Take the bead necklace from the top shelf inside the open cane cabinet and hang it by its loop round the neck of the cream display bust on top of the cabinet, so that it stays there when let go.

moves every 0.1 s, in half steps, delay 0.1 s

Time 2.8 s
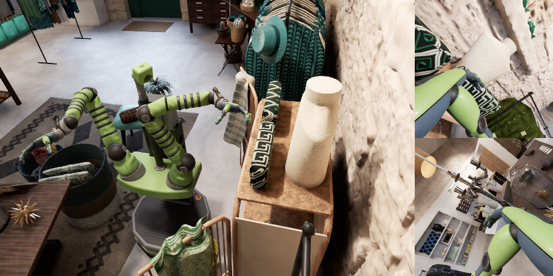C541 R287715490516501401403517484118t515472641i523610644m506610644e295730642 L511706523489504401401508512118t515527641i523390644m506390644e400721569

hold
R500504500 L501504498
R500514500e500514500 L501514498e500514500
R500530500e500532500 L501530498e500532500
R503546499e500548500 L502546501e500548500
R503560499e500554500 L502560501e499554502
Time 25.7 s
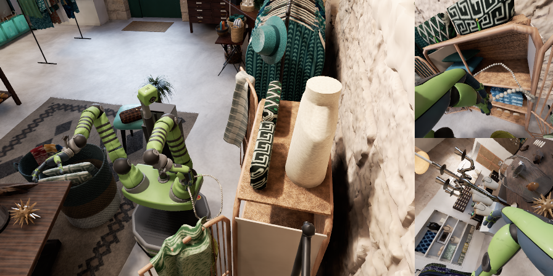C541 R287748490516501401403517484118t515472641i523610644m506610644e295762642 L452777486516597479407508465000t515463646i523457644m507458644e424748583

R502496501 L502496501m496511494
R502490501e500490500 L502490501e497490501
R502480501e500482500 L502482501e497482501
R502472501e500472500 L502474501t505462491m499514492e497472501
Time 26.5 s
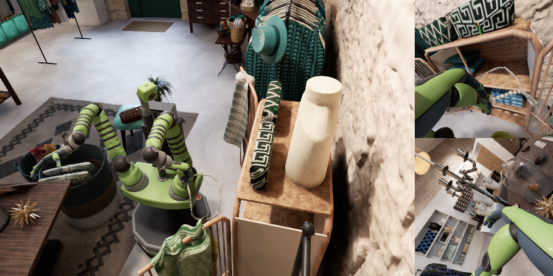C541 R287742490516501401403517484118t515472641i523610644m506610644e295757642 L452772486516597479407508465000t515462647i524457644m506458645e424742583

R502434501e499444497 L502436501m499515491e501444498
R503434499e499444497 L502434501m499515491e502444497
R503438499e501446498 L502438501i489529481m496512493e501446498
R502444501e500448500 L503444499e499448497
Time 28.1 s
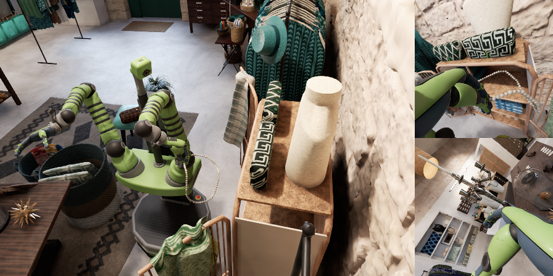C541 R287704490516501401403517484118t515472641i523610644m506610644e295721641 L452734486516597480407508465000t515461647i524457644m506458645e424706582

R502446501e500446500 L502448501i489531479m500516490e500446500
R502448501e500446500 L500448500e500446500
R502444501e500446500 L500444500m499514491e498446499
R502444501e500446500 L500444500m498512493e498446499
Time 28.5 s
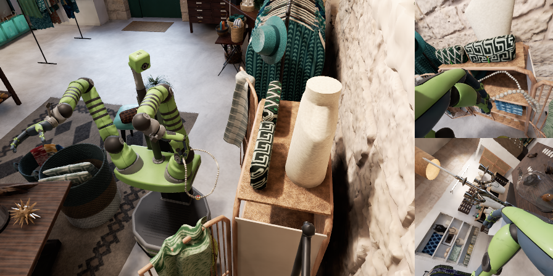C541 R287695490516501401403517484118t515472641i523610644m506610644e295712641 L452725486516597479407508465000t515461647i524457644m507458644e424697582

R502446501e500446500 L502446501e500446500
R502444501e500446500 L502446501e500446500
R502446501e500446500 L503446499m501516489e500446500
R500444500e500446500 L503444499e500446500
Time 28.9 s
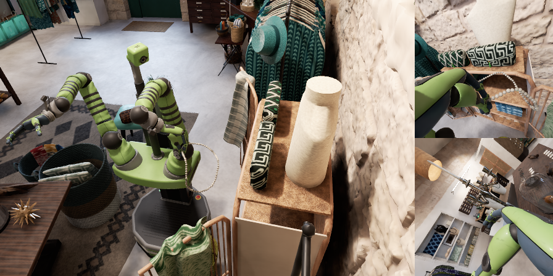C541 R287686490516501401403517484118t515472641i523610644m506610644e295703641 L452716486516597479407508465000t513460647i523457644m503458644e424688582

R501448498e500446500 L503446499e500446500
R503446499e500446500 L502446501m500514492e500446500
R503446499e500446500 L502446501e500446500
R502444501e500446500 L502446501e500446500
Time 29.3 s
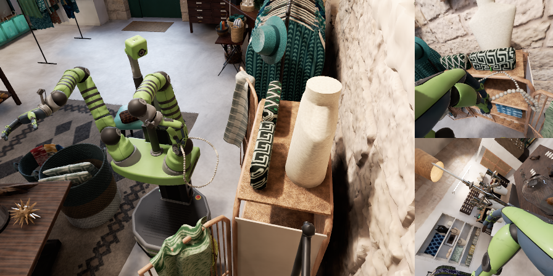C541 R287677490516501401403517484118t515472641i523610644m506610644e295694641 L452707486516597479407508465000t514461647i524457644m505459644e424679582

R502444501e500446500 L502444501e498446499
R502442501e500446500 L502444501e498446499
R502444501e500446500 L502444501e498446499
R502446501e500446500 L502446501i489532478e500446500
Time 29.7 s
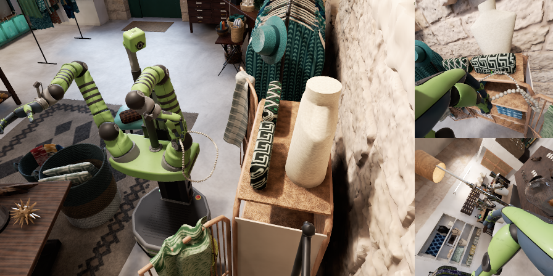C541 R287668490516501401403517484118t515472641i523610644m506610644e295685641 L452698486516597480407508465000t514460647i524457644m505459644e424670582

R502446501e500446500 L502448501e500446500
R502446501e500446500 L502446501e500446500
R502446501e500446500 L503446499e500446500
R503448499e500446500 L503448499e498446499
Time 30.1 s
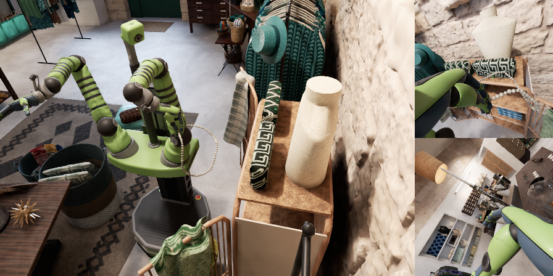C541 R287659490516501401403517484118t515472641i523610644m506610644e295676641 L452689486516597480407508465000t514460647i523457644m505459644e424661582

R503454499e502446501 L501454498e497446501
R503460499e502450501 L500462500e496452502
R502470501e501462503 L502470501e498462503
R502478501e500476500 L502478501e499476502
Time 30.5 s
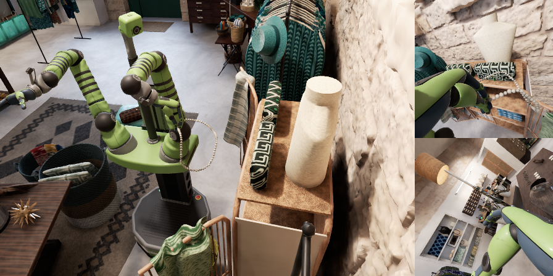C541 R287652490516501401403517484118t515472641i523610644m506610644e295667641 L452681486516597479407508465000t514460647i523457644m505459644e424652582

Le500488500
hold
hold
L502498501
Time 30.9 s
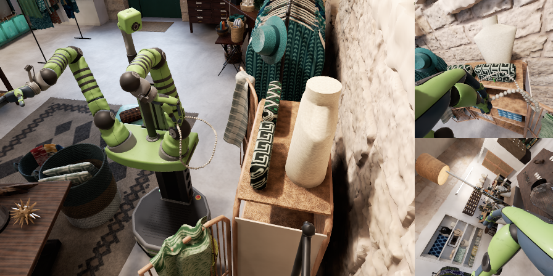C541 R287649490516501401403517484118t515472641i523610644m506610644e295664642 L452679486516597479407508465000t514460647i523457644m505459644e423649583

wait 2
L523482504501506494500
L546466508503512490500
L574444512503522486500
L593432514505526482500e541500526
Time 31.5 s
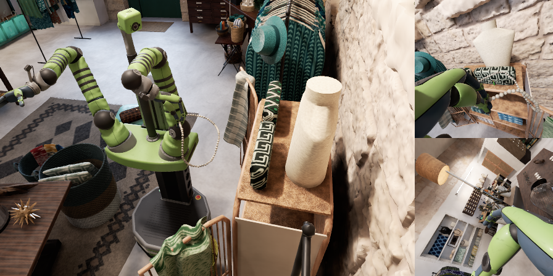C541 R287649490516501401403517484118t515472641i523610644m506610644e295664642 L456676487519596480406512469000t514460647i523457644m505459644e425649584

L605424514504526481500e540502527
L609422514504524481500e535502523
L612420513501520482500e536500518
L612420513500518484500e535500511
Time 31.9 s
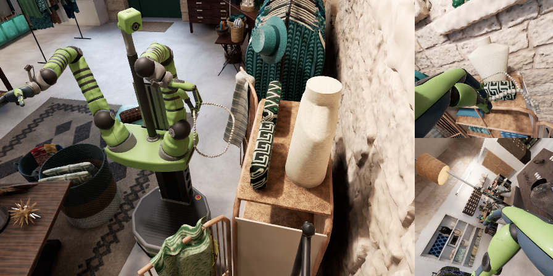C541 R287649490516501401403517484118t515472641i523610644m506610644e295664642 L474663489524595479404521484000t514460647i523457644m505459644e432649588

L611420511496512486500e535498504
L609420507493508489500e533498494
L609418503490502490500e532494484
L607416502487498490500e533492475
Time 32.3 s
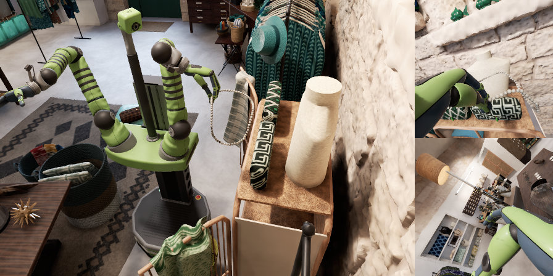C541 R287649490516501401403517484118t515472641i523610644m506610644e295664642 L492650490529592475404528490000t514460647i523457644m505459644e438648588

L606414496483492490500e533490463
L604414495480488491500e533492454
L601414489475482491500e533492443
L599414488473478491500e535492435
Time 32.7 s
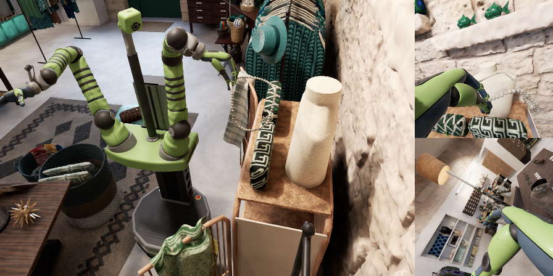C541 R287649490516501401403517484118t515472641i523610644m506610644e295664642 L510635489534588468406531483000t514460647i523457644m505459644e444647583

L593416482469472489500e534492429
L587420481469470487500
L578430480469468487500
L569438480469466485500
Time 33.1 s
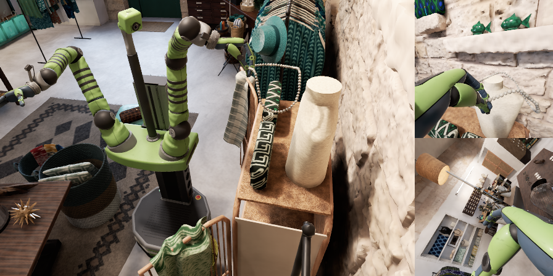C541 R287649490516501401403517484118t515472641i523610644m506610644e295664642 L526621486545580460412531464000t514460647i523457644m505459644e450646571

L562448480470464483500
L555456481473464482500
L548466481473464482500
L545474482473464482500
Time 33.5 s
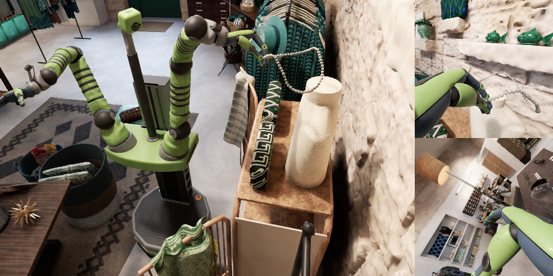C541 R287649490516501401403517484118t515472641i523610644m506610644e295664642 L537612482560569458424531442000t514460647i523457644m505459644e457646559

L539482483474464481500
L537490484477464480500
L531498486480462479500
L529506486481462480500
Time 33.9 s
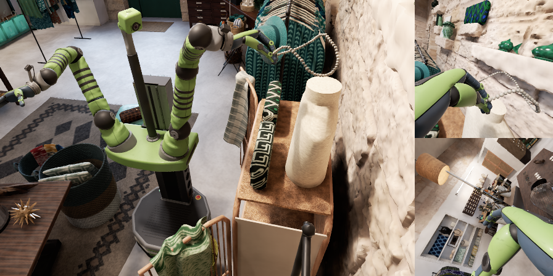C541 R287649490516501401403517484118t515472641i523610644m506610644e295664642 L545608480574556463441528424000t514460647i523457644m505459644e464648550

L528516488481460480500
L525522489481462480500
L518528489485466482500
L510528490490470485500
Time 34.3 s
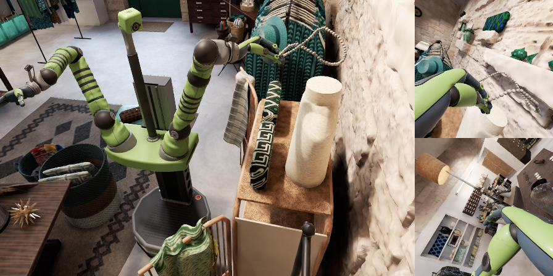C541 R288649490516501401403517484118t515472641i523610644m506610644e295664642 L550610478587544476463524410000t514460647i523457644m505459644e477654542

L507528492494474487500e516516468
L505528491494478490500e498506476
L504526493495482493500e485498482
L504522498497484494500e481496485
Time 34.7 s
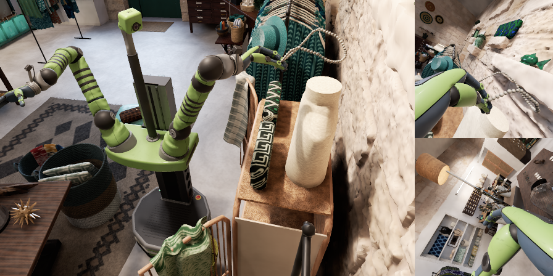C541 R287649490516501401403517484118t515472641i523610644m506610644e295664642 L552615477592537487478522405000t514460647i523457644m505459644e481657536

L504522500496484495500e480496486
L504524500496486495500e483496486
L504524500496486495500e482498483
L504524500498486496500e480498482
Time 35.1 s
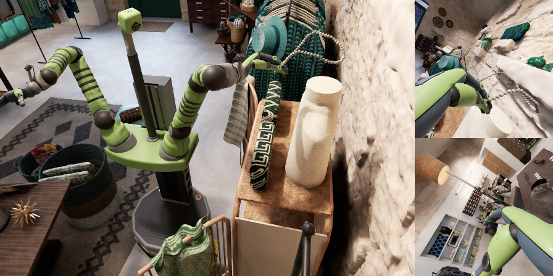C541 R287649490516501401403517484118t515472641i523610644m506610644e295664642 L553619476594533495487520403000t514460647i523457644m505459644e478656533

L505526499498486496500e480498479
L505528499498484496500e479498476
L505530499497484498500e480500475
L503530499498484499500e480502475
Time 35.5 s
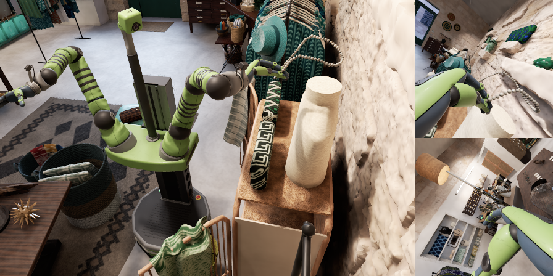C541 R287649490516501401403517484118t515472641i523610644m506610644e295664642 L554624476595531502496519402000t514460647i523457644m505459644e475656530

L503530499498486499500e481504473
L504530498498486499500e482506471
L506542494498482499500e480512459
R499498502 L508554491497478501500e480518447
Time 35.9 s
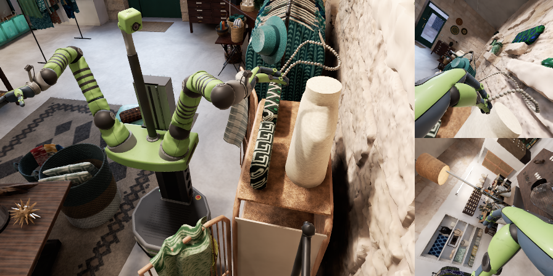C541 R287649490516501401403517484118t515472641i523610644m506610644e295664642 L554629476595531510504518402000t514460647i523457644m505459644e472657526

L507546492497482501500e484516456
L503526495
hold
hold
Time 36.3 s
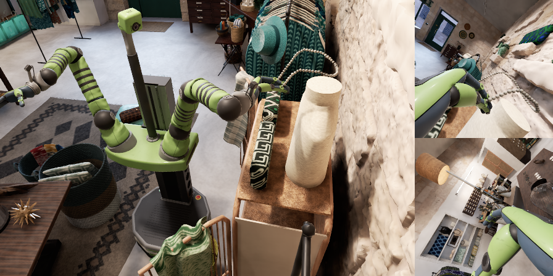C541 R287649490516501401403517484118t515472641i523610644m506610644e295664642 L555636474593531518513517402000t514460647i523457644m505459644e469659519

L500498504
hold
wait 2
L497498505
hold
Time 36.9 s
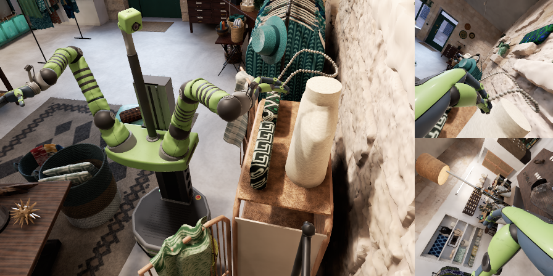C541 R287649490516501401403517484118t515472641i523610644m506610644e295664642 L555636475593531518513517402000t514460647i523457644m505459644e469659519

L497496505
hold
L498498503
hold
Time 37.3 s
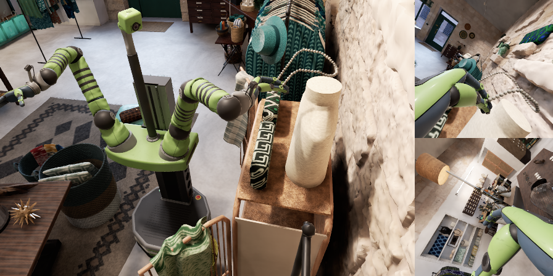C541 R287649490516501401403517484118t515472641i523610644m506610644e295664642 L555636475593531518513517402000t514460647i523457644m505459644e469659519

hold
L511508497499502502500
L526520492500506504500
L541532484498508508500
L551542483499510509500
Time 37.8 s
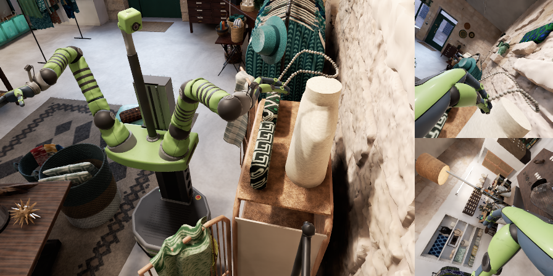C541 R287649490516501401403517484118t515472641i523610644m506610644e295664642 L557637474593532517512516402000t514460647i523457644m505459644e469659519

L549550482498510508500
L543554485498510508500
L527558490
L511558497499504502500
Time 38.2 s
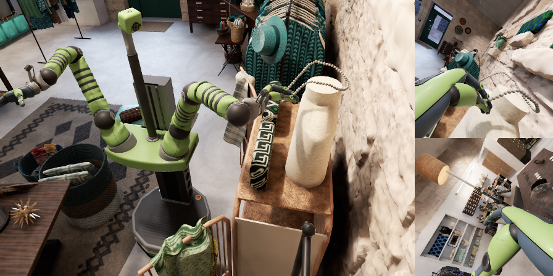C541 R287649490516501401403517484118t515472641i523610644m506610644e295664642 L565646471592537511506516401000t514460647i523457644m505459644e472661518

L498556503
L492552507498502496500
L486548508497500494500
L485546510494500490500
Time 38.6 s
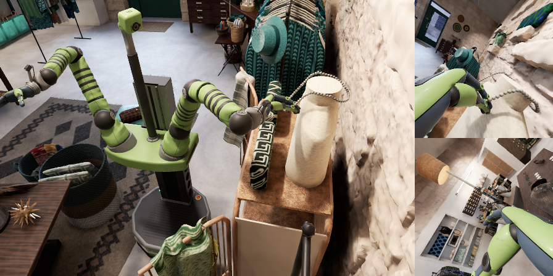C541 R287649490516501401403517484118t515472641i523610644m506610644e295664642 L566656470592537510504516401000t514460647i523457644m505459644e472659521

L486544508494500487500
L489542507491500483500
L492534507491500483500
L493528505495500485500
